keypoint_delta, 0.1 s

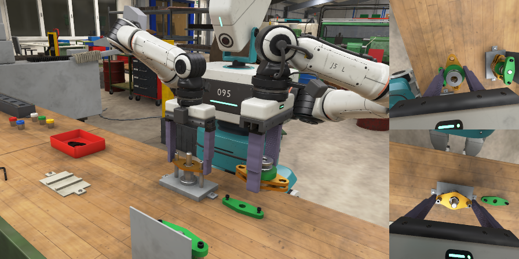R -7 345 749, 0 100 0, 79 0 -61, 111. L 139 281 542, 0 100 0, -62 0 -79, 58. Base. Camera 418, 1 32 95, 100 -2 0

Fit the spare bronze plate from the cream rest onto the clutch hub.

R500505500508500494492500506 L500497501506500507494500491
